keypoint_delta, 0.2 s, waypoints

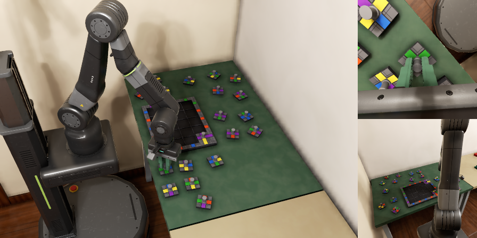R -51 1051 857, -1 100 0, -93 -1 38, 14. Base. Camera 1079, 0 69 73, 100 0 0

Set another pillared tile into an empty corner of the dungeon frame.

R500467505498501502506501497 B500500500
